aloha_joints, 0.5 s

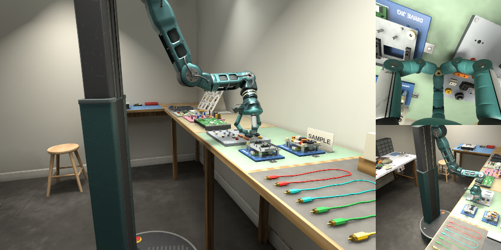R joints -13 17 75 -39 -100 -82, 468 22 42, 0 1 -100, 0 100 1, 7, tips 0 -12 135, 11 6 135, -11 6 135. Torso joints 811. Base. Camera 154 -867 277, 5 98 -20, 100 -6 -2
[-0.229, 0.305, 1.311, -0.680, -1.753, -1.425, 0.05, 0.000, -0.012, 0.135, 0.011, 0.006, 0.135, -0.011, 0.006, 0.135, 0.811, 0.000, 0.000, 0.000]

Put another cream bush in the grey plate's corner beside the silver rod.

[-0.099, 0.473, 0.991, -0.684, -1.618, -1.344, 0.00, 0.000, -0.007, 0.132, 0.003, 0.002, 0.130, -0.003, 0.002, 0.130, 0.811, 0.000, 0.000, 0.000]
